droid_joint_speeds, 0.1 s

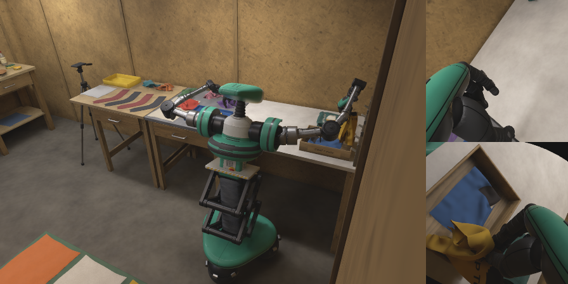R joints 122 75 -70 66 99 -115 -98, 475 -548 249, 24 -34 -91, 0 94 -35, 0, tips 16 37 124, 20 52 126, 5 52 125, -13 47 122, -28 49 109. L joints 58 93 -17 132 102 -61 10, 448 228 200, 14 -10 -99, -81 57 -17, 33, tips 15 -13 125, 15 -80 126, 6 -43 74, -10 -40 66, -22 -39 60. Torso joints 141. Base. Camera -1395 -652 1164, 74 42 -53, 46 -89 -5

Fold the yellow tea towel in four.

[0.00, 0.00, 0.00, 0.00, 0.00, 0.00, 0.00, 1.00, 0.000, 0.000, 0.000, 0.000, 0.000, 0.000, 0.000, 0.000, 0.000, 0.000, 0.000, 0.000, 0.000, 0.000, 0.000, 0.00, 0.00, 0.00, 0.00, 0.00, 0.00, 0.00, 0.65, 0.000, 0.000, 0.000, 0.000, 0.000, 0.000, 0.000, 0.000, 0.000, 0.000, 0.000, 0.000, 0.000, 0.000, 0.000, 0.000, 0.000, 0.000, 0.00]
